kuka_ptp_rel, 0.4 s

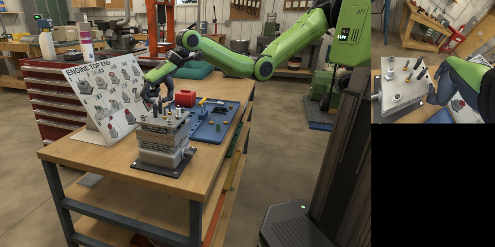R joints 52 -6 65 -77 -5, 732 -83 986, 6 2 -100, 99 15 6, 13, tips 17 27 107, 17 67 108, 6 44 74, -10 40 66. Torso joints 716. Base. Camera 822 623 1240, -23 -88 -42, -97 25 -1

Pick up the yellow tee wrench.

PTP_REL {A1 0.62, A2 0.00, A3 -0.02, A4 -0.61, A5 0.07}
GRIP(13.4)
